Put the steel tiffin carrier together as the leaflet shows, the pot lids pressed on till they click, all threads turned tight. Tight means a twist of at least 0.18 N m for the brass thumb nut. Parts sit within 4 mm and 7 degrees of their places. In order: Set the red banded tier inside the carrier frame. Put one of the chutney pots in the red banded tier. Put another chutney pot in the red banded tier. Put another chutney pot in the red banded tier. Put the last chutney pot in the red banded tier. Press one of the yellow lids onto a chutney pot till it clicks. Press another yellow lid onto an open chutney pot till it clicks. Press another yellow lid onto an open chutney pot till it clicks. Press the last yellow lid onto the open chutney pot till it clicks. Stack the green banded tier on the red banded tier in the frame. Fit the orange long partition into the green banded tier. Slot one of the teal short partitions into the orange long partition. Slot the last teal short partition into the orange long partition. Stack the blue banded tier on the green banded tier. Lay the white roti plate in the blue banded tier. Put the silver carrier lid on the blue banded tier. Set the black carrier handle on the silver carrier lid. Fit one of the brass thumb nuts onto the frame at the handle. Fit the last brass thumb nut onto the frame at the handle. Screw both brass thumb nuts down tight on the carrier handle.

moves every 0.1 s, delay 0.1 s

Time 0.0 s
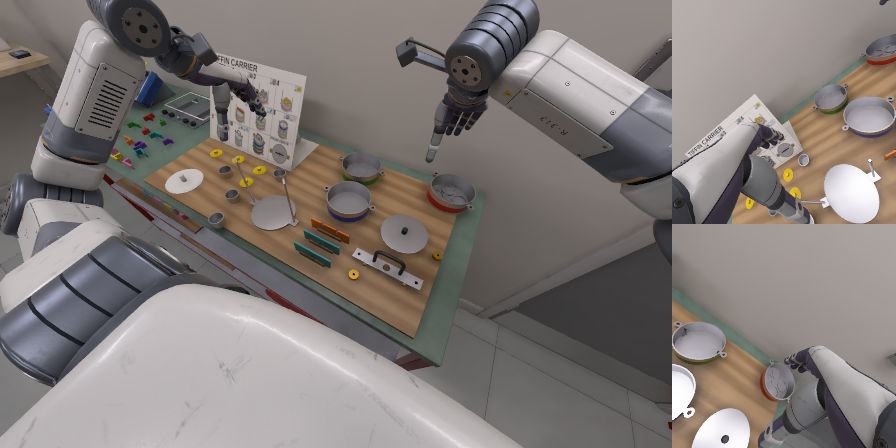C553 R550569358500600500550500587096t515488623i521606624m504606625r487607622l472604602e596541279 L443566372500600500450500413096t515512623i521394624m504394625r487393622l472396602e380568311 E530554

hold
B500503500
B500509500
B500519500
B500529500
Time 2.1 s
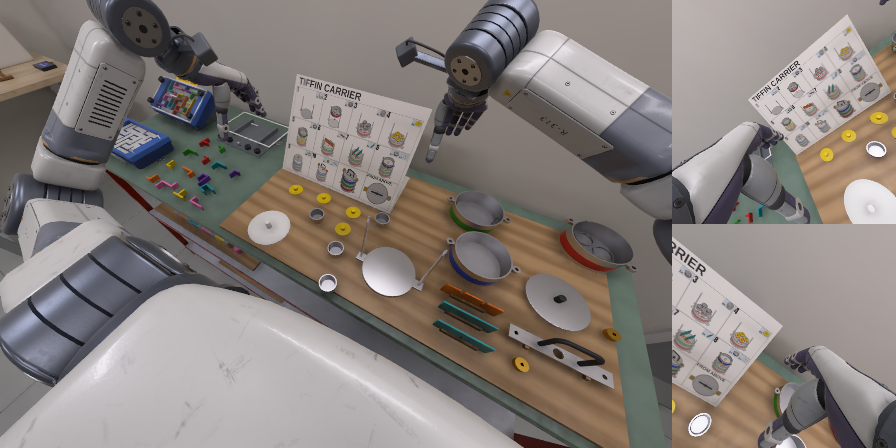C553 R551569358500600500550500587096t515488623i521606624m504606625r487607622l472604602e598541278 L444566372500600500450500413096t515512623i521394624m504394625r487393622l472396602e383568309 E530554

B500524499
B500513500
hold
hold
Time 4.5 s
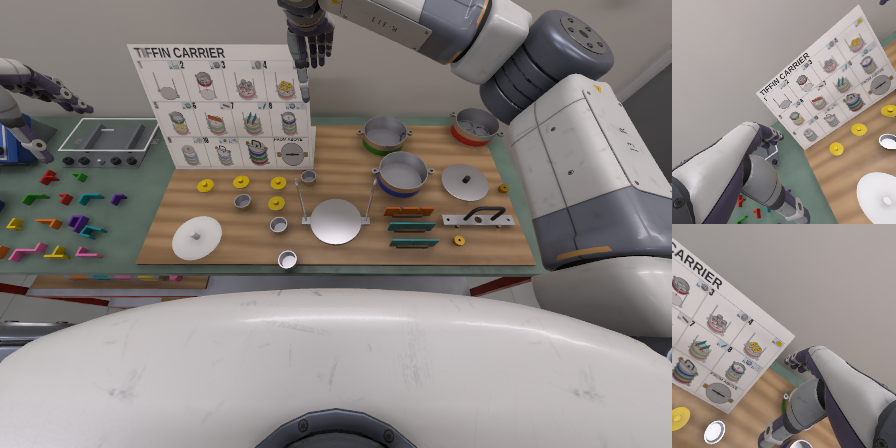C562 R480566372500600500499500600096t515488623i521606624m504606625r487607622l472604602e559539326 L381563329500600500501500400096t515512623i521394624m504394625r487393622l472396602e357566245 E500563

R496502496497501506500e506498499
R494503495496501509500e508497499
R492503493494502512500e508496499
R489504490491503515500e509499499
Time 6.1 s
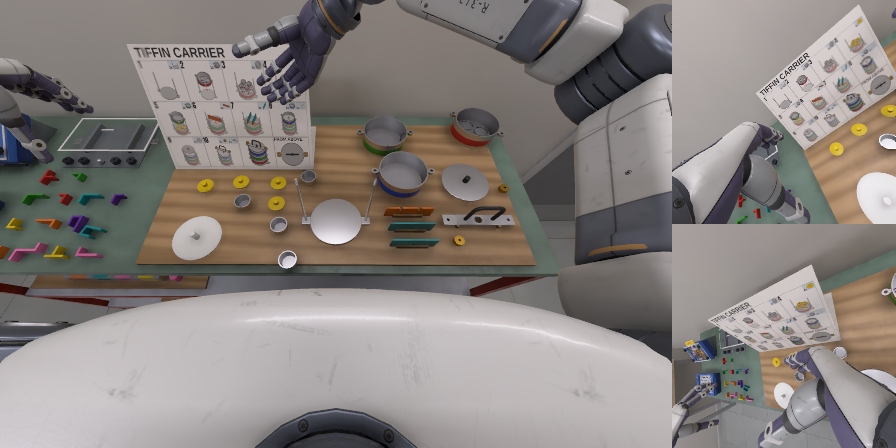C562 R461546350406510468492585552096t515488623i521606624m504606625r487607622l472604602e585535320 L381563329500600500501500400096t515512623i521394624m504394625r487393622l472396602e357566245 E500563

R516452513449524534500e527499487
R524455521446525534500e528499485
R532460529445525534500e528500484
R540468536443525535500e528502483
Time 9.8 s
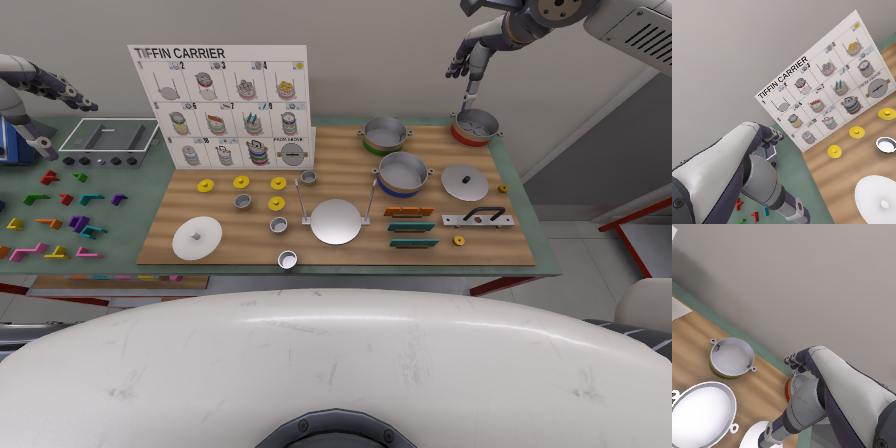C562 R560570369500600500499500600096t515488623i521606624m504606625r487607622l472604602e622533289 L384563331501600500499500400096t515512623i521394624m504394625r487393622l472396602e357565247 E500563

L515495505501502499500e500496510
L516494505500502499500e500494511
L517494505500502499500e500494512
L518493505500502499500e500492512
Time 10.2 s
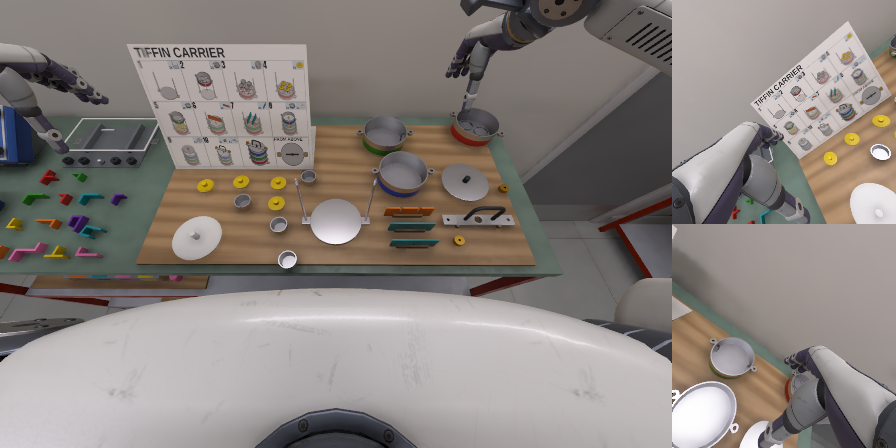C562 R560570369500600500499500600096t515488623i521606624m504606625r487607622l472604602e622533289 L390561333502600501497501400096t515512623i521394624m504394625r487393622l472396602e357563251 E500563

L519492505501502499500e500491511
L519491504501502500500e500490511
L519492503e500489511
L518492502500501500500e500489511
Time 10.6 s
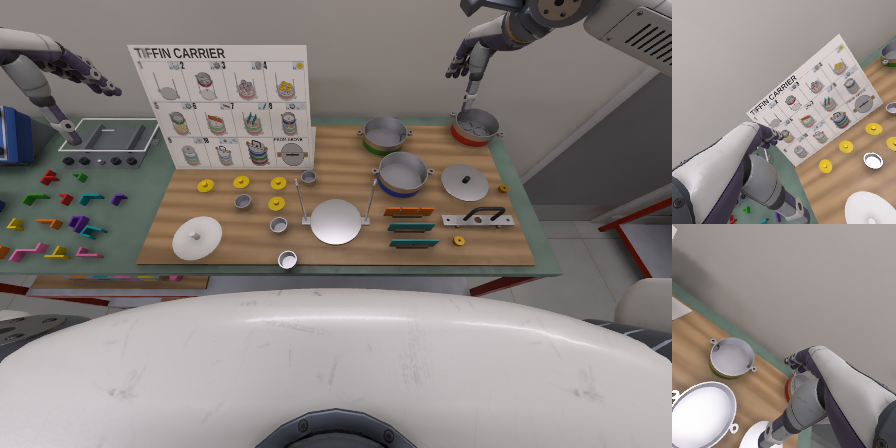C562 R560570369500600500499500600096t515488623i521606624m504606625r487607622l472604602e622533289 L397558334502600501494501400096t515512623i521394624m504394625r487393622l472396602e357560254 E500563

L517492502500501500500e500486509
L516492501e500486508
L515492500500500501500e499486506
L513493498e500485505
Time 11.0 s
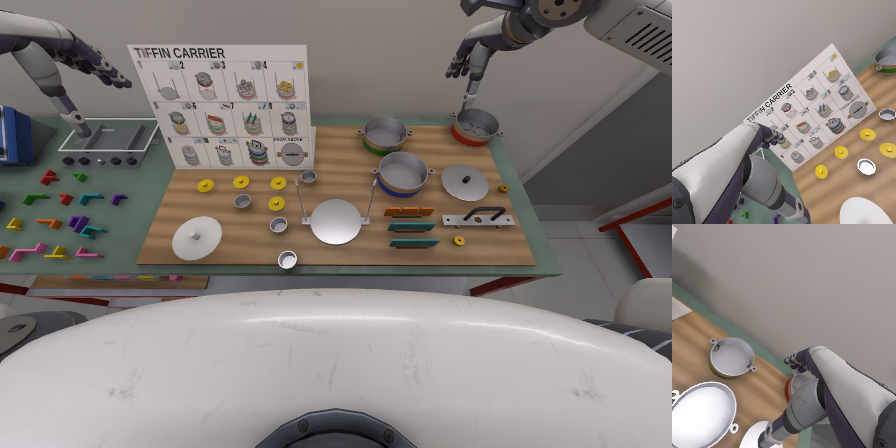C562 R560570369500600500499500600096t515488623i521606624m504606625r487607622l472604602e622533289 L403555335502600501493501400096t515512623i521394624m504394625r487393622l472396602e357555258 E500563

L511493498500499500500e500487504
L509494498500498500500e500487503
L508494497e500488502
L507495497500498501500e499485500
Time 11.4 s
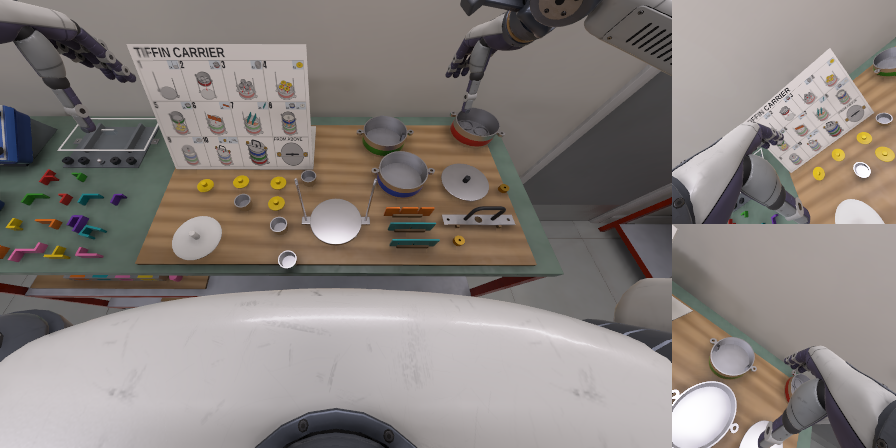C562 R560570369500600500499500600096t515488623i521606624m504606625r487607622l472604602e622533289 L407552334501600501495501400096t515512623i521394624m504394625r487393622l472396602e357550260 E500563

L505496497499498500500e499488499
Re500500500 L504496497499497500500e499489498
L503497497e501492498
Re500500499 L503498497500498500500e500493498
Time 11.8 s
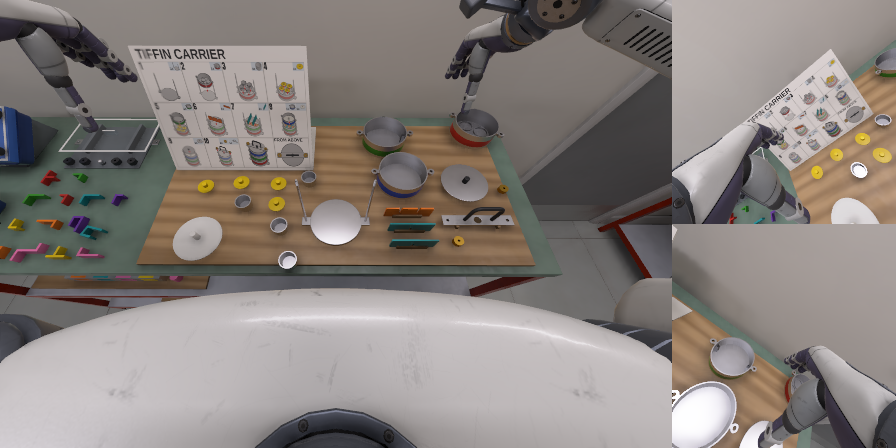C562 R560570369500600500499500600096t515488623i521606624m504606625r487607622l472604602e622533289 L409551333500600500498500400096t515512623i521394624m504394625r487393622l472396602e357546260 E500563

L502498497500498500500e500494498
L501498497e500495497
L501498498500499500500e500495498
L501499499500499500500
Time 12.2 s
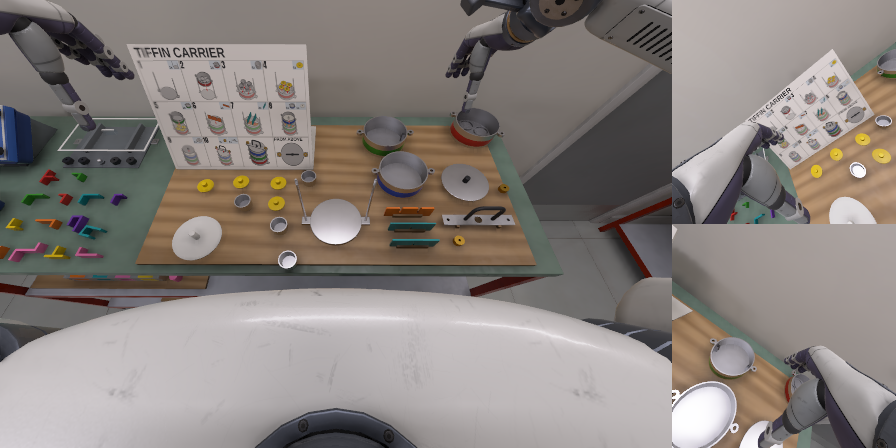C562 R560570369500600500499500600096t515488623i521606624m504606625r487607622l472604602e622532289 L410550332500600500501500400096t515512623i521394624m504394625r487393622l472396602e356543258 E500563

hold
L500500500
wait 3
Ri501500500r500494501l500499501
Ri502500500m501500500r500467498l502482507
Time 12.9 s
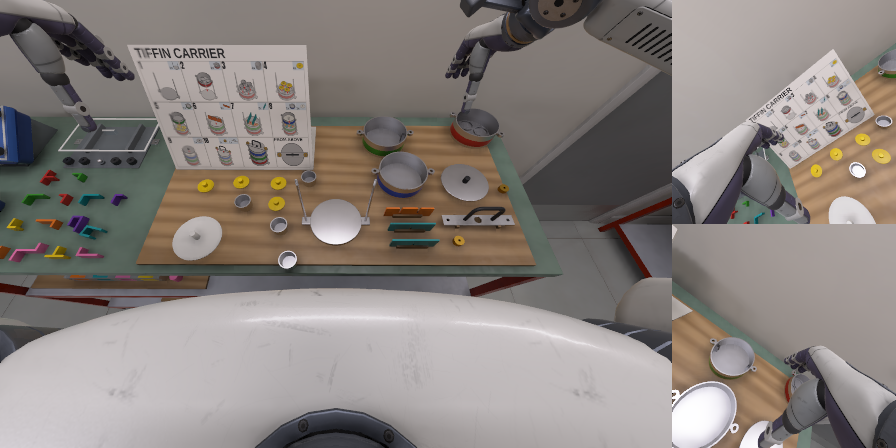C562 R560570369500600500499500600096t515488623i521606624m504606625r487606622l472604602e622532289 L410550332500600500501500400096t515512623i521394624m504394625r487393622l472396602e356542259 E500563

Rm502500500r502439474l505451500
Ri502500500m502500500r502447453l507439474
Rr504473453l505459452
Rl503486463
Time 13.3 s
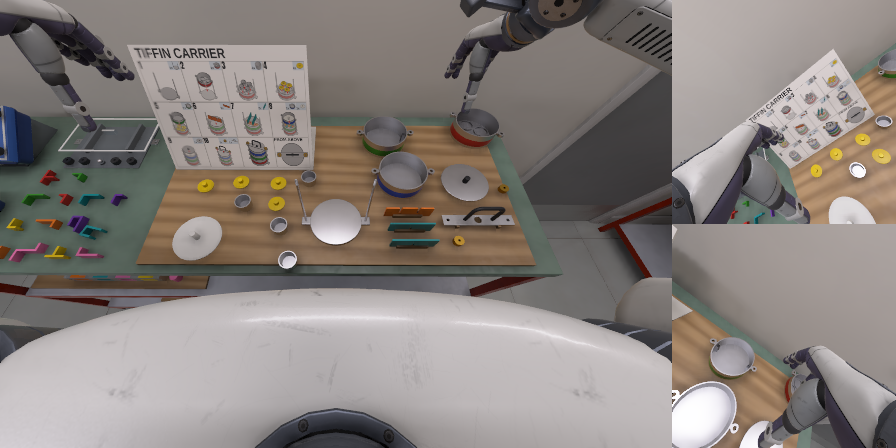C562 R560570369500600500499500600096t515488623i523605624m506606625r489545595l476552600e622532289 L410550332500600500501500400096t515512623i521394624m504394625r487393622l472396602e356542258 E500563

Rr500499492l500500482
Rr500500498
R502502501500501499500t500510501i500486501m500489500r500500496l501501497
R505506504501505499500t500512501i500485501m500488500
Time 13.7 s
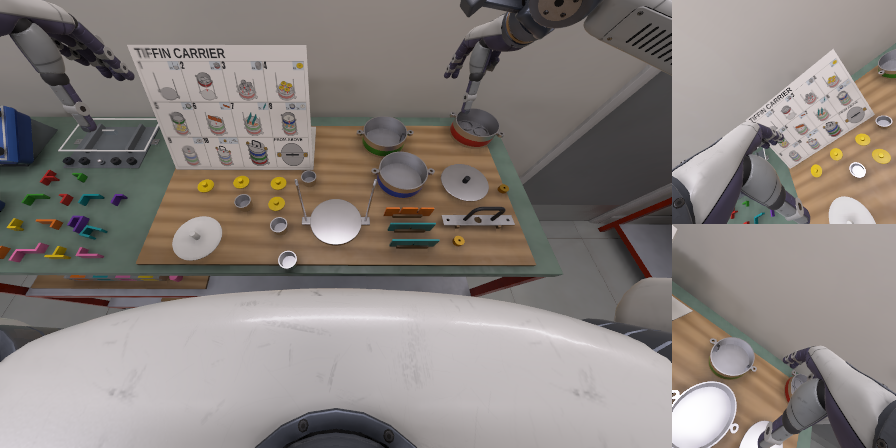C562 R560570369500600500499500600096t515488623i524604625m506606625r490540569l478538561e622532289 L410550332500600500501500400096t515512623i521394624m504394625r487393622l472396602e356542258 E500563

R511513508502510498500t500514501i500488500m500488500
R517519513504515496500t500512500i500489500m500488500
R521524516505518495500t500512500i500488500m500488500
R522527517505519495500t500512500i500488500m500488500
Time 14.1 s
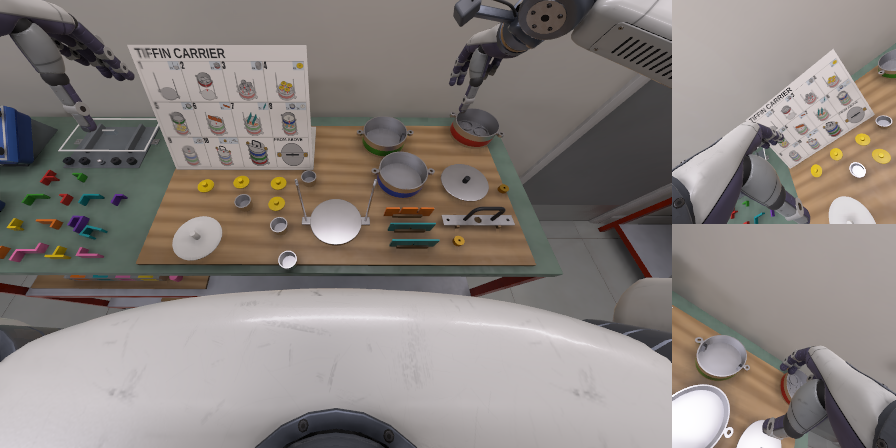C562 R565575372504600503514496599066t515506624i524585626m506588625r490540566l479539560e621534290 L410550332500600500501500400096t515512623i521394624m504394625r487393622l472396602e356542259 E500563

R523527518506520496500t500511500i500488500m500488500
R523527518506520496500t500510500i500490500m500488500
R523527518507520496500t500509500i500494500m500493500
R523528517507520496500t500503500i500497500m500495500
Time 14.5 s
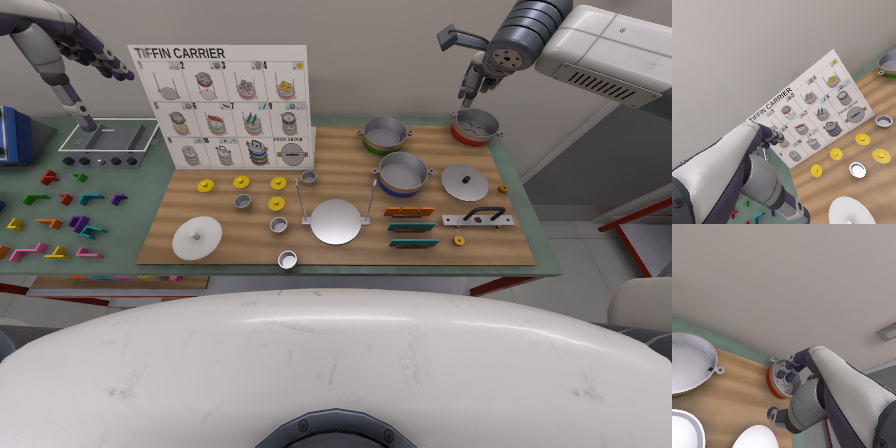C562 R574585380511599509539488591037t515520625i524570626m506573625r490540566l479539560e619538294 L410550332500600500501500400096t515512623i521394624m504394625r487393622l472396602e356542258 E500563

R523529517508520497500t500503500m500497500
R523529517508520497500i500498499
R523529518508519497500t501511497i499494498m500495498r500501498l500500498e487512515
R523530518508519497500t500503499i500499499m500498499r500501500l499500500e485512517
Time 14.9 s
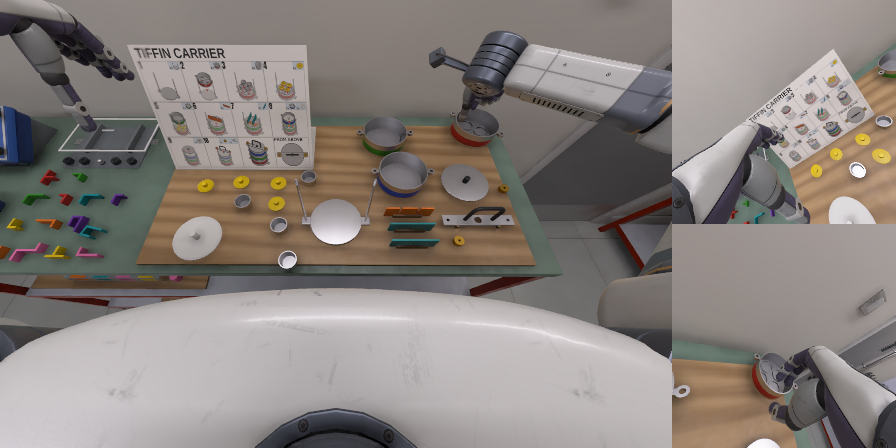C562 R583597387518597515561477576029t515524624i524567625m506569625r490540566l479539559e614544300 L410550332500600500501500400096t515512623i521394624m504394625r487393622l472396602e356542259 E500563

R523531518509519498500t500499501i500502501m500501501l500500501
R522534517509519498500m500502501r500500501
R520532515508517499500t500498501
R515529511506513499500
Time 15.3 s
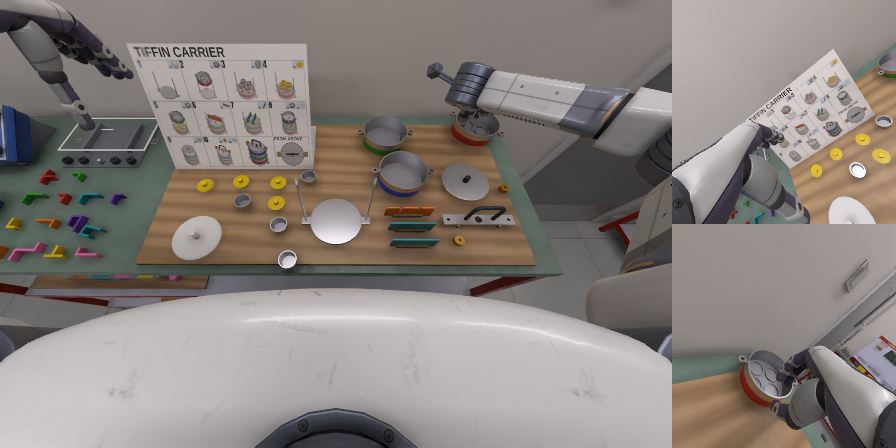C562 R592608394525595520577468555028t515525625i524568625m506568625r490540566l479539560e608550306 L410549332500600500501500400096t515512623i521394624m504394625r487393622l472396602e357542259 E500563

R509520507504508499500
hold
R501502501
hold
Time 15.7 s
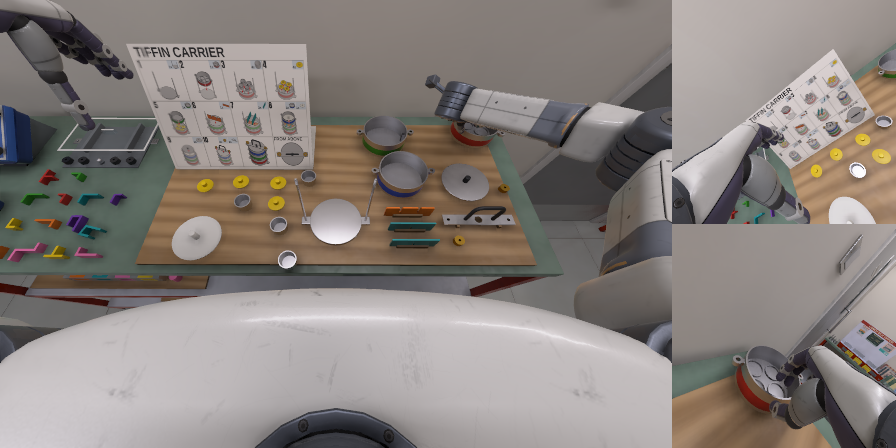C562 R595615396528593522581465546028t515525625i524568625m506568625r490540566l479539560e605554307 L410549332500600500501500400096t515512623i521394624m504394625r487393622l472396602e357542259 E500563

hold
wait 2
R499506500t500507500i500495500m500495500
R499513500501500500500
R499521500t500506500i500494500m500495500
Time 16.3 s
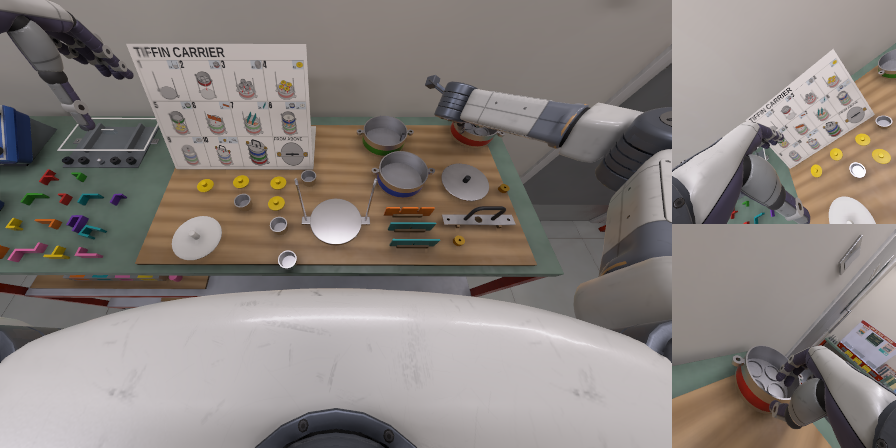C562 R595616396528593522581465546022t515528625i524565626m506566625r490540566l479539560e605555308 L410549332500600500501500400096t515512623i521394624m504394625r487393622l472396602e357542259 E500563

R500524500t500506500i500494500m500495500e495508502
R500522500t500505500i500494500m500495500
R500517500t500506500i500494500m500495500
R500509500t500506500i500494500m500495500
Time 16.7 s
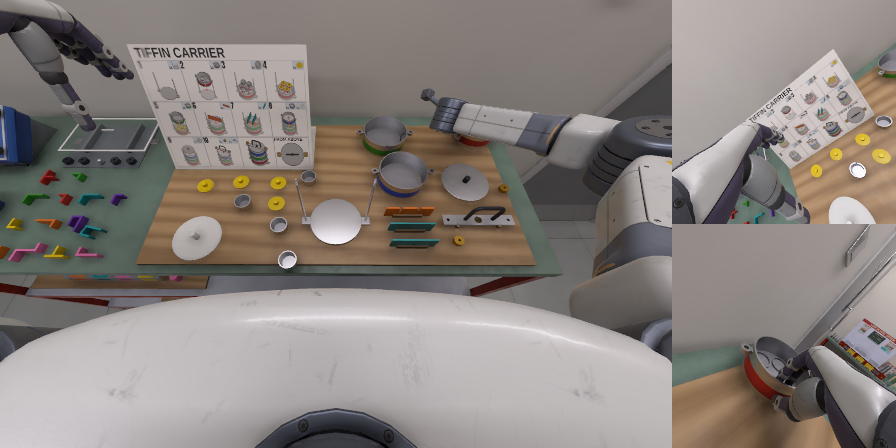C562 R595625396528593523581464546008t515536625i524558626m506559625r490540566l479539560e603559308 L410550332500600500501500400096t515512623i521394624m504394625r487393622l472396602e356542258 E500563

Rt500506500i500494500m500495500
Rt500502499i500498499m500499499
Rt502521490i497490495m499490494r500500498l500500498
Rt506540476i495481489m499481488r500500497
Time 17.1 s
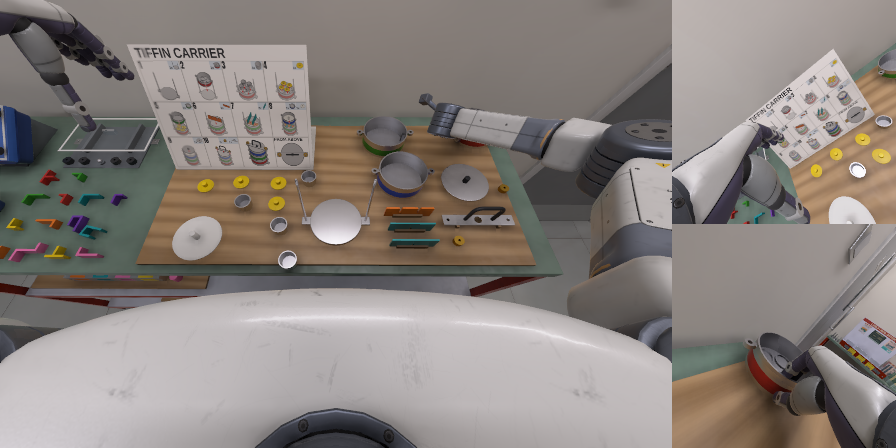C562 R595627396528593523581464546002t515539625i524554626m506557626r490540566l479539560e603559309 L410550332500600500501500400096t515512623i521394624m504394625r487393622l472396602e356542259 E500563

Rt509549464i494475485m498475483r500500497l501500497
Rt509546466r500500497
Rt509545467r500500497l501501497
Rr500500497
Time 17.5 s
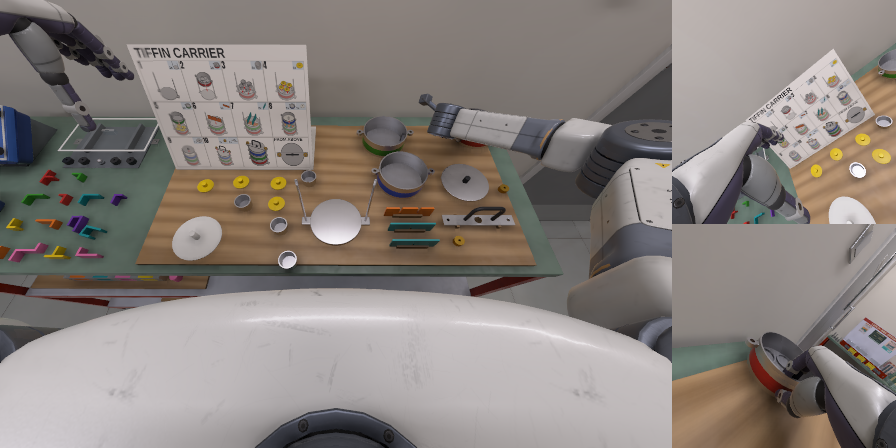C562 R595627396528593523581464546000t514543623i523553625m506556625r490540562l479539556e603559309 L410550332500600500501500400096t515512623i521394624m504394625r487393622l472396602e356542258 E500563

R501498500r500500497l500500498
Rr500501497l500500498
hold
Rt509544468r500501498l500501498
R500500500500500500500
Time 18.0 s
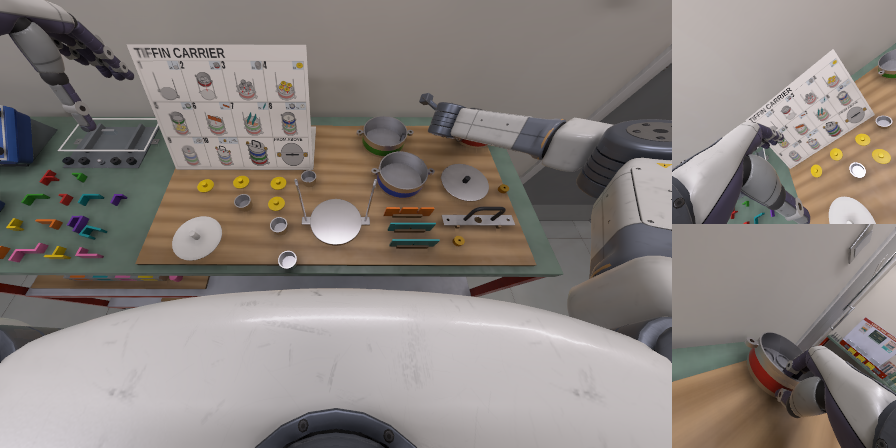C562 R596627396528593523582465546000t515543623i523553625m507556625r490541557l478541552e603559308 L410550332500600500501500400096t515512623i521394624m504394625r487393622l472396602e356542259 E500563

hold
R500494499r499501499l500501499
R499484499
R497475498499497500500
R493470496497492499500
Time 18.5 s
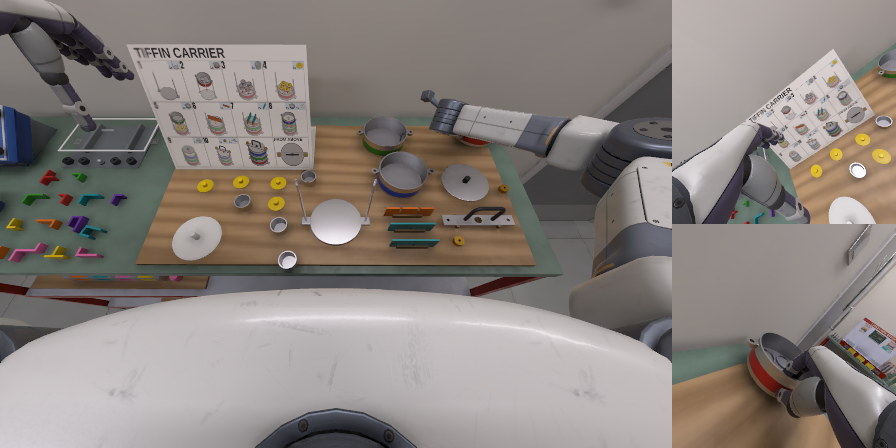C562 R595622396527594522581465547000t515543623i523553625m507556625r490542556l478542551e604557307 L410550332500600500501500400096t515512623i521394624m504394625r487393622l472396602e356542258 E500563

R488469493495487498500e514480491
R484472491493484497500e514479490
R482476490492481498500e514481489
R482479489491480498500e514484488
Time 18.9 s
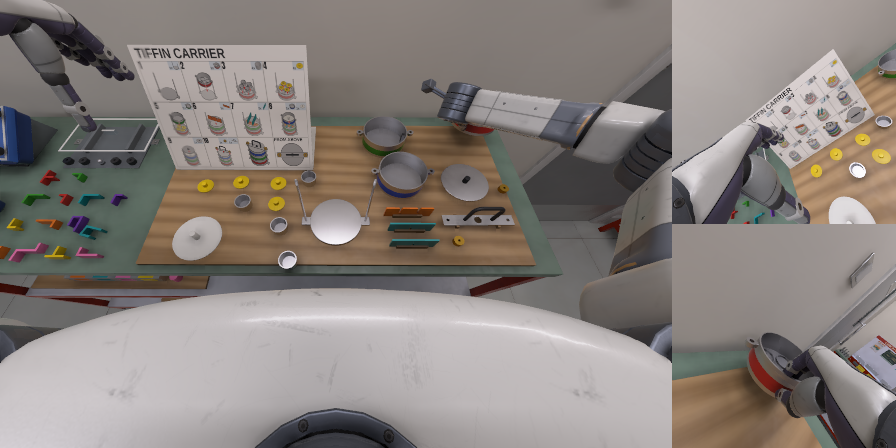C562 R590612393525595519569468565000t515543623i523553625m507556625r490542556l478542551e610550304 L410550332500600500501500400096t515512623i521394624m504394625r487393622l472396602e356542258 E500563

R482481489492480498500e513487488
R482483489492481498500e511488490
R482483490492481499500e509489490
R482484490492480499500m498474482r500501499e509489490
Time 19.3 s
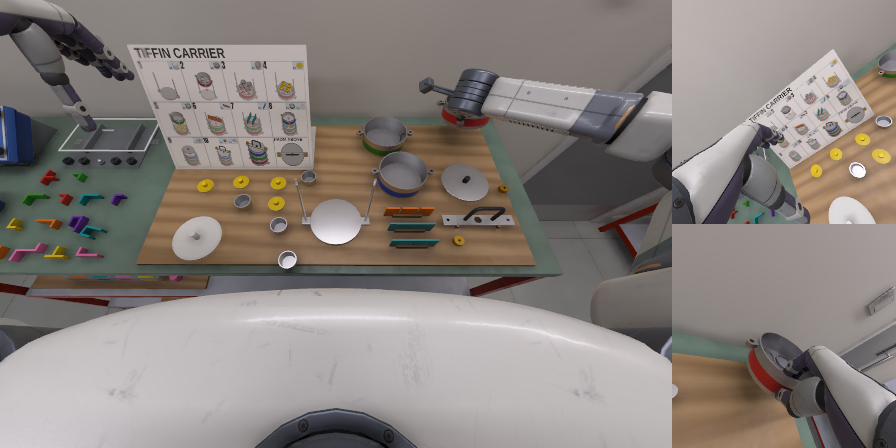C562 R583605389523596515549475584000t515543623i523553625m507556625r490542556l478542551e614545300 L410550332500600500501500400096t515512623i521394624m504394625r487393622l472396602e356542258 E500563

R481485489493480499500e510489488
R482486489493480500500e508489490 Le500500500
R482486490493480500500
R482485490493480500500
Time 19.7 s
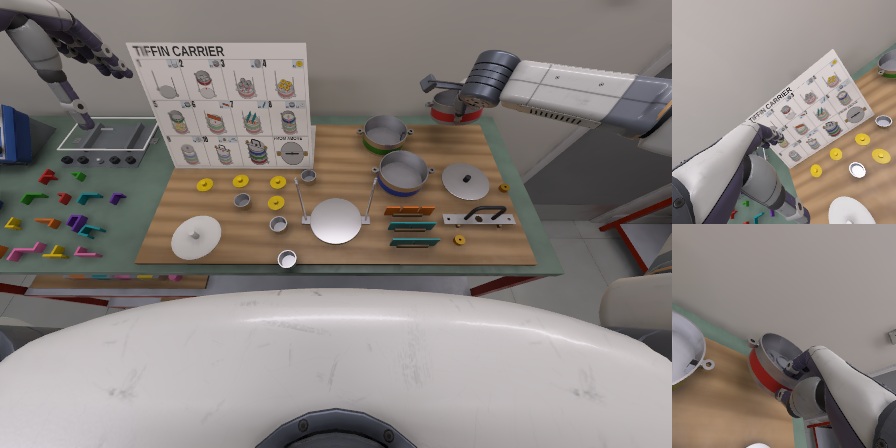C562 R576599384520597511524484596000t514543623i523553625m506556625r490543556l478542551e617541296 L410549332500600500501500400096t515512623i521394624m504394625r487393622l472396602e356542258 E500563

R481488489493480500500
R482488489493480500500
R482488490493480501500
R482488490493480501500
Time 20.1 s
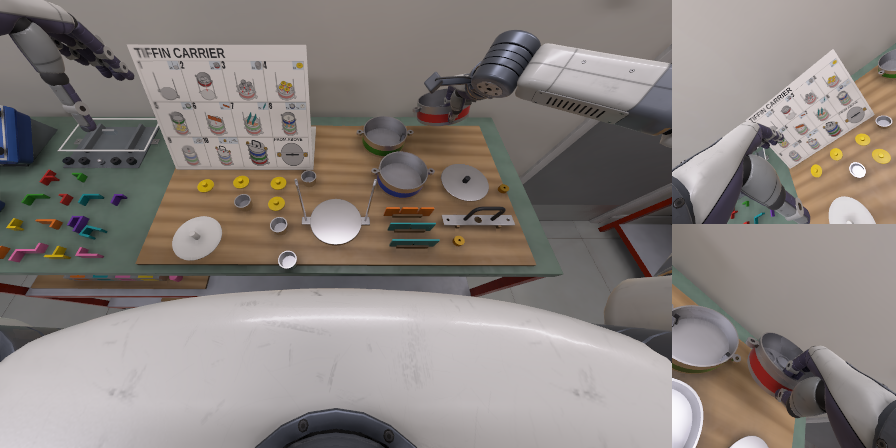C562 R568595380518598506497494600000t514543623i523553625m506556625r490543556l478542551e619538293 L410550332500600500501500400096t515512623i521394624m504394625r487393622l472396602e356542258 E500563

R482488490494480502500
R481489489494479502500
R482489489494479502500e501492497
R482489490494479502500
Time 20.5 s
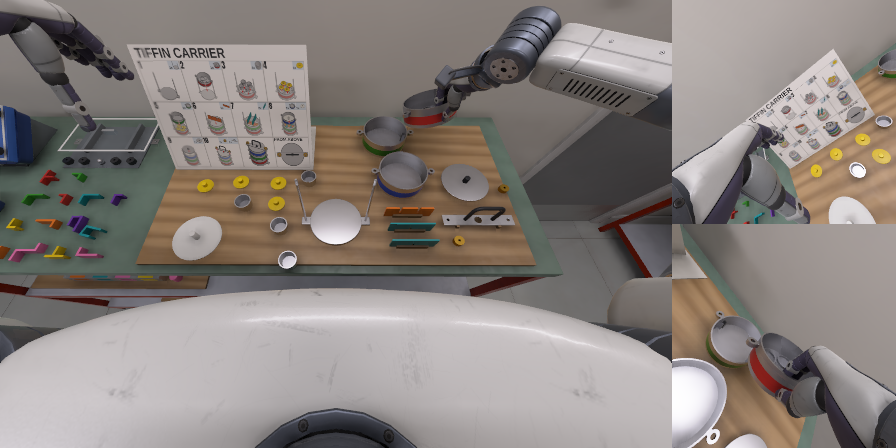C562 R561591376515599502470502595000t514543623i523553625m506556624r490543556l478542551e620536292 L410550332500600500501500400096t515512623i521394624m504394625r487393622l472396602e356542258 E500563

R482489490494480502500
R481490489494480502500
R482490489494480502500
R482491490495479503500
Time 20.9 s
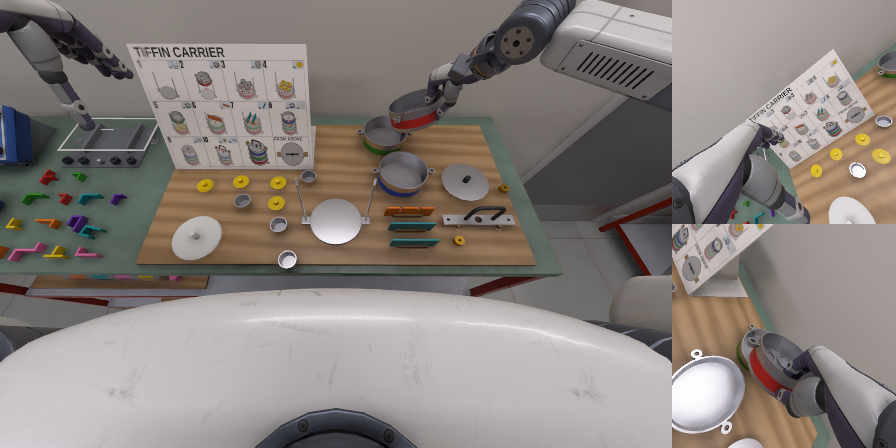C562 R554587371512599498446509583000t514543623i523553625m506556624r490543556l478542551e619534293 L410549332500600500501500400096t515512623i521394624m504394625r487393622l472396602e356542259 E500563

R482491490495479503500
R482491490495479504500t510544469i494474485
R482491489495480504500
R482491489495480504500
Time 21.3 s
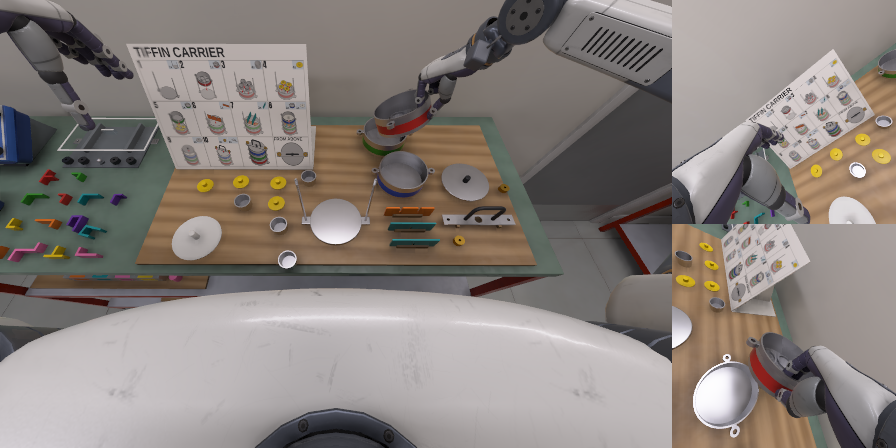C562 R548584368510599494427511567000t515543623i523553625m506555624r490543556l478542551e618535295 L410549332500600500501500400096t515512623i521394624m504394625r487393622l472396602e356542259 E500563

R482492489495479504500
R482492490495479504500e490499511
R481492490495480504500
R481492490495480505500
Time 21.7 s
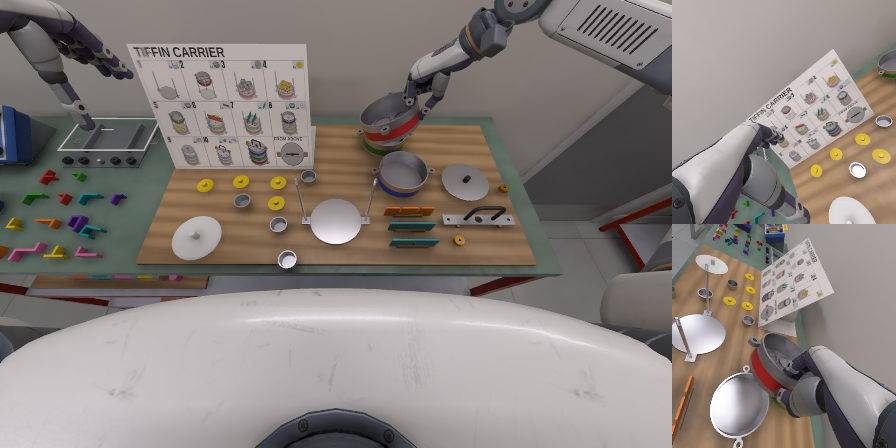C562 R540580363507599489409511540000t515543623i524553625m506555624r490543556l478542551e613535300 L410549332500600500501500400096t515512623i521394624m504394625r487393622l472396602e356542259 E500563

R482492489496480505500
R482493489496479506500
R483493490496480506500
R482494490496480506500
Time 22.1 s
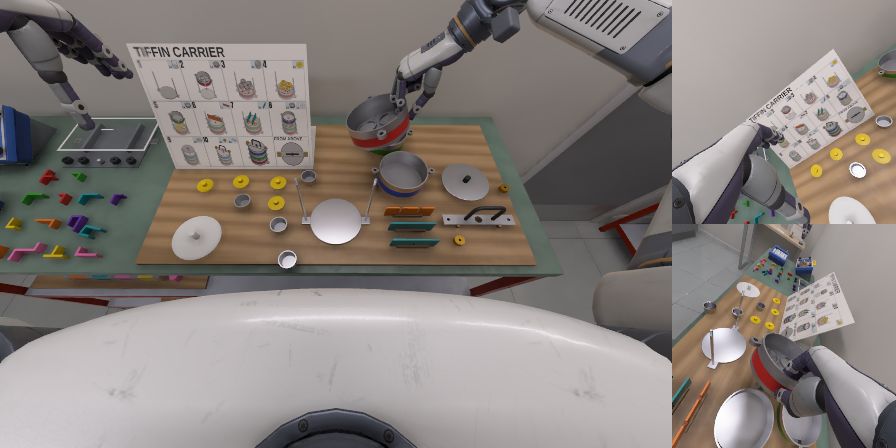C562 R534578359504599486402506517000t516543623i524554625m506555624r490543556l478542551e610537304 L410549332500600500501500400096t515512623i521394624m504394625r487393622l472396602e356542259 E500563

R482494490496480505500
R481494489496479506500
R481494489496480506500e482503514
R482494489496480507500e482501513
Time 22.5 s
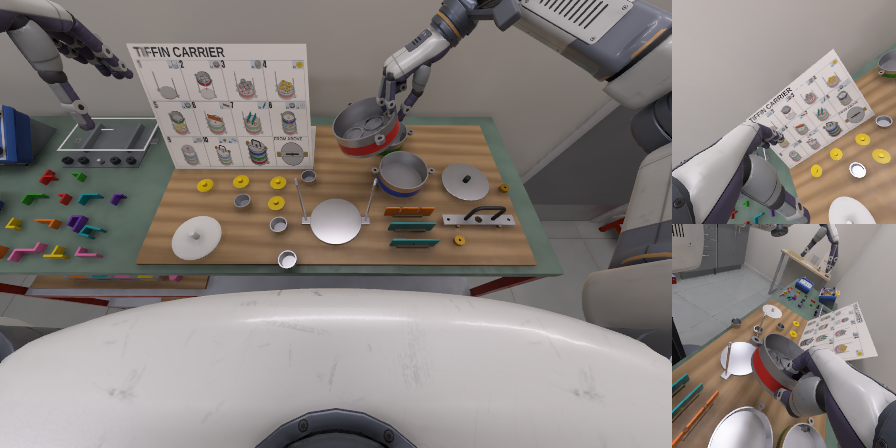C562 R526576355501598481401499489000t516543623i524554625m506554624r490543556l478542551e604539309 L410549332500600500501500400096t515512623i521394624m504394625r487393622l472396602e357542259 E500563

R482495490497480506500e480503514
R482496490497480507500e480507513
R482496490497480507500e479507513
R482496489497480507500t508544469m499476483e478506512
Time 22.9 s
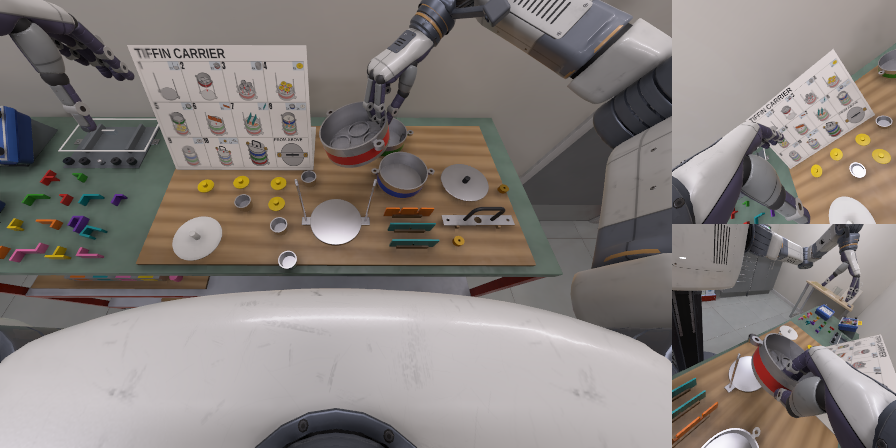C562 R519575351499597477407490464000t516543623i524554625m506554624r490543556l478542551e596541314 L410550332500600500501500400096t515512623i521394624m504394625r487393622l472396602e356542258 E500563

R482496489497480507500e477506512 Le500500500
R481498489497480508500e477507511
R481497490497480508500
R482500489497480508500
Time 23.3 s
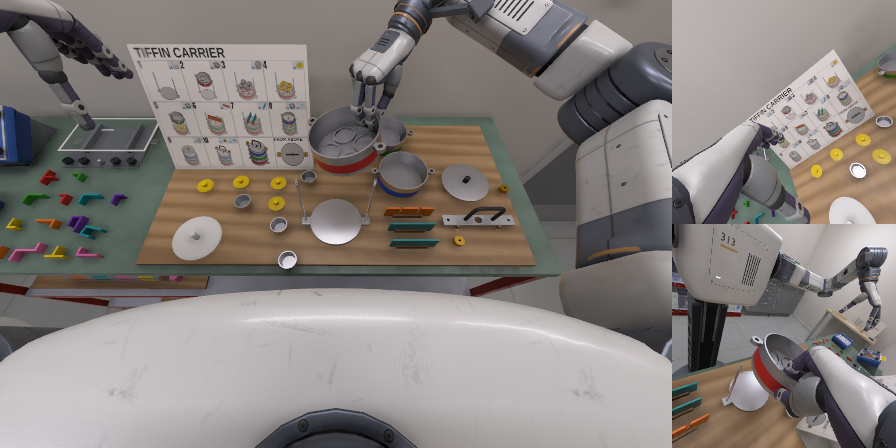C562 R512573346496596473422480441000t516543623i524554625m506554624r490543556l478542551e587543319 L410550332500600500501500400096t515512623i521394624m504394625r487393622l472396602e356542258 E500563

R482500490497481509500
R482502490498481509500
R482505490498481509500
R483508490498482508500
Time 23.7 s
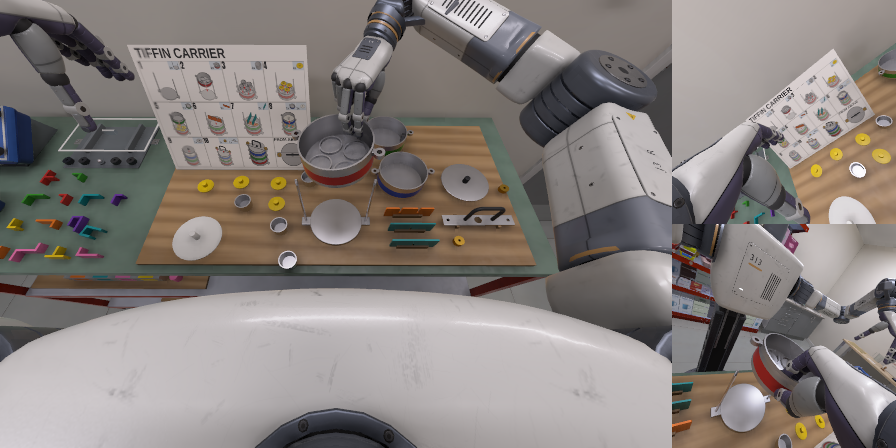C562 R504574342492595468445469422000t516543623i524554625m506554624r490543556l478542551e575548323 L410550332500600500501500400096t515512623i521394624m504394625r487393622l472396602e356542258 E500563

R486511491498485507500e480507505
R490514494499490505500e488507502
R495512497499494503500t507543469
R498507499
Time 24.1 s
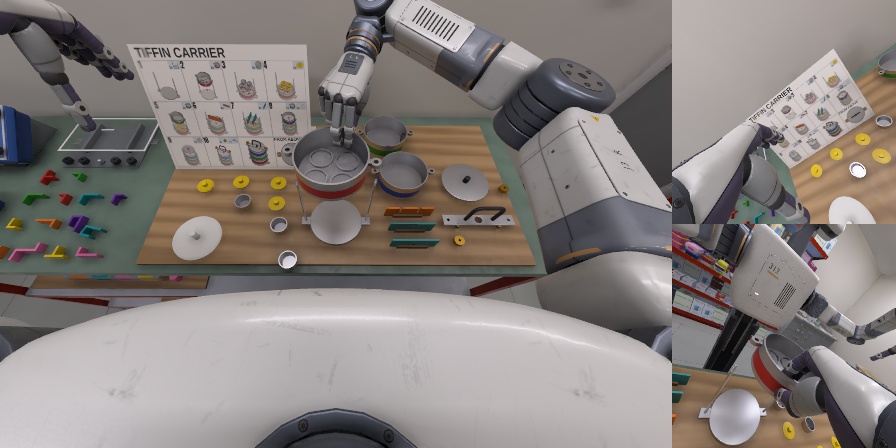C562 R500578339491593466460465415000t516543623i524554625m506554624r490543556l478542551e570550325 L410550332500600500501500400096t515512623i521394624m504394625r487393622l472396602e357542258 E500563

hold
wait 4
R500500500
R500501500
hold
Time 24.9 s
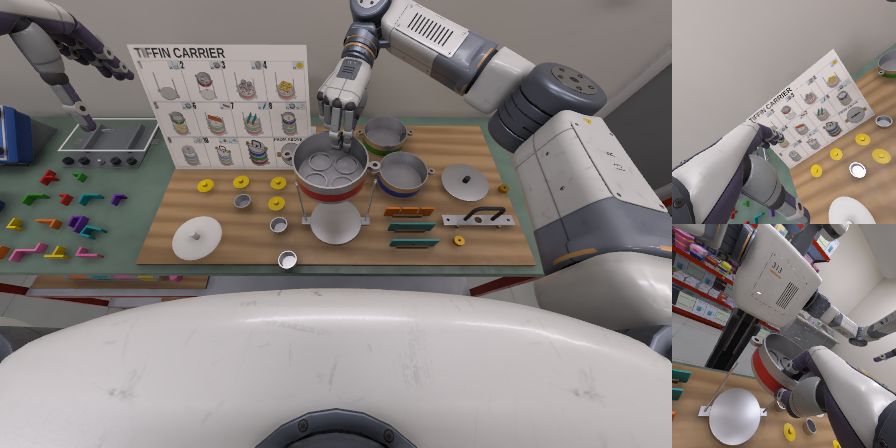C562 R500580339491593465461464415000t516543623i524554625m506554624r490543556l478542551e569551325 L410550332500600500501500400096t515512623i521394624m504394625r487393622l472396602e356542258 E500563

hold
hold
R500501500500497500500
R500502500500494500500
R499504500500492500500t507543470i493473484
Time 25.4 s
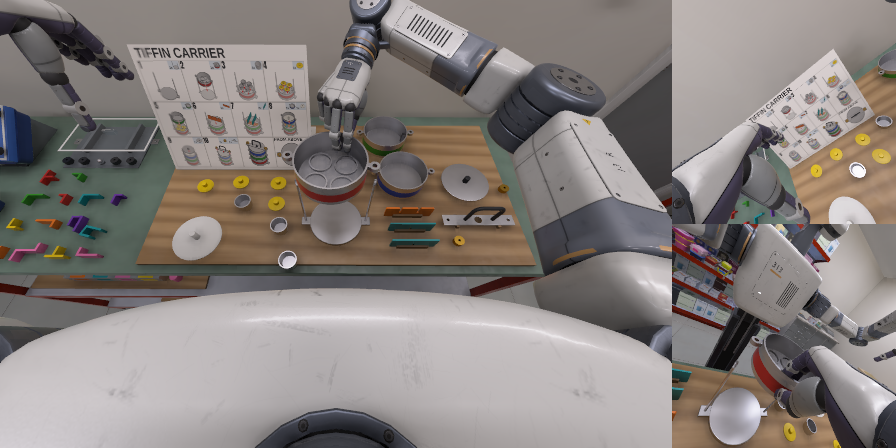C562 R500580339492593465463465414000t516543623i524554625m506554624r490543556l478542551e567552325 L410550332500600500501500400096t515512623i521394624m504394625r487393622l472396602e356542258 E500563

R498507501500491500500
R499513501500491501500
R499517500500492501500
R500520500
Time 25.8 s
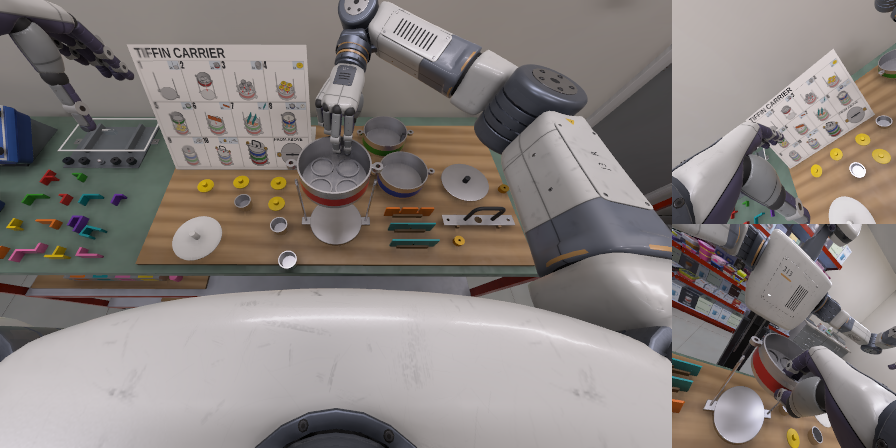C562 R500583339495593465472465411000t516543623i524553625m506554624r490543556l478542551e564553326 L410550332500600500501500400096t515512623i521394624m504394625r487393622l472396602e356542258 E500563

R500519500e497506500
R500517500
R500513500
R500510500
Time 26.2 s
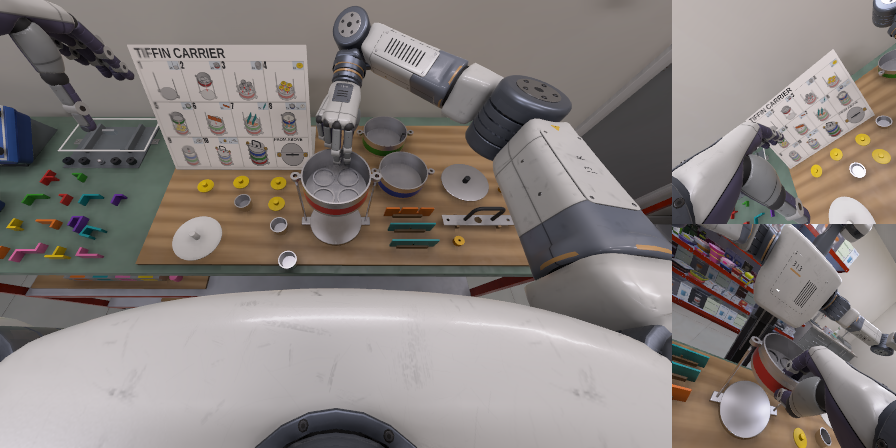C562 R500591339496594465476465410000t516543623i524553625m506554624r490543556l478542551e562556325 L410550332500600500501500400096t515512623i521394624m504394625r487393622l472396602e356542258 E500563

R500509500
hold
hold
hold
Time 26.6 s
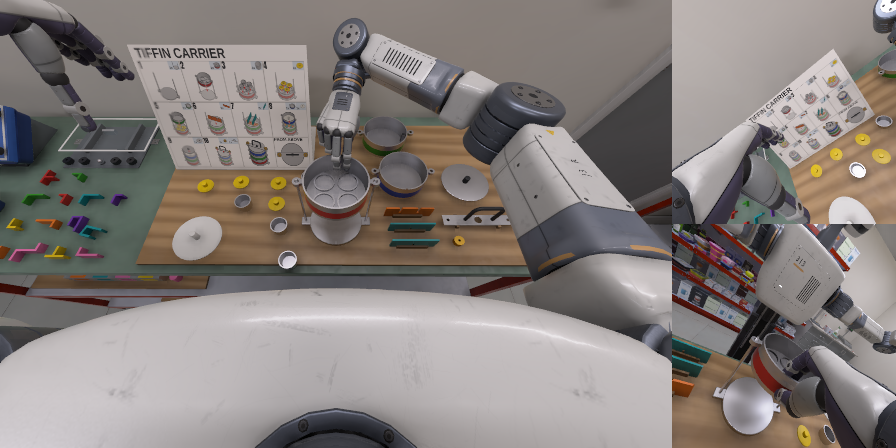C562 R500594339496594465476465410000t516543623i524553625m506554624r490543556l478542551e562558325 L410550332500600500501500400096t515512623i521394624m504394625r487393622l472396602e356542258 E500563

R500510500
R500521500
R500534499499500499500
R500540500e494517497
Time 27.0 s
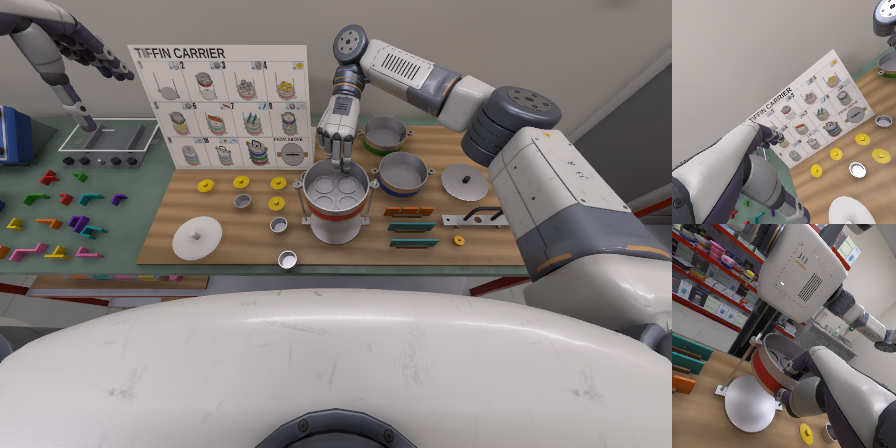C562 R500599339496594465476465410000t516543623i524553625m506554624r490543556l478542551e561561325 L410550332500600500501500400096t515512623i521394624m504394625r487393622l472396602e356542258 E500563

R500545500e492518497
R500545500t506543471m499477484e492519496
R500540499e492518496
R500534499e492515496
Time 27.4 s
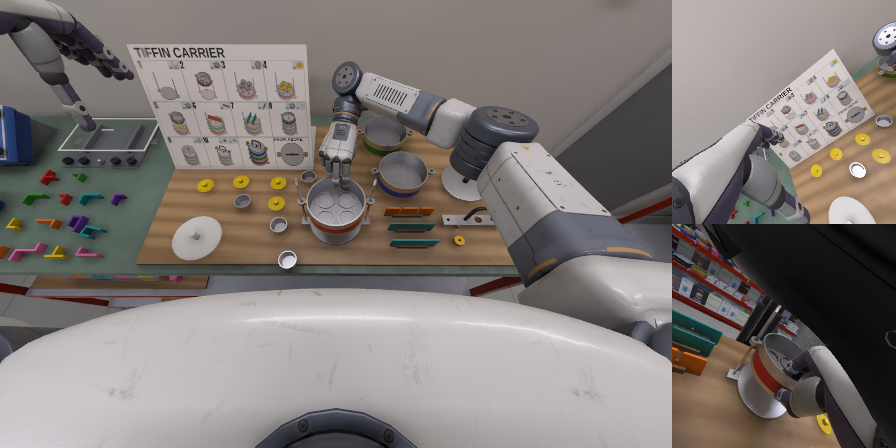C562 R500616339497593464475465410000t515543623i524553625m506554624r490543556l478542551e558568323 L410549332500600500501500400096t515512623i521394624m504394625r487393622l472396602e356542258 E500563

R500523500
R500514500
R500506500
hold
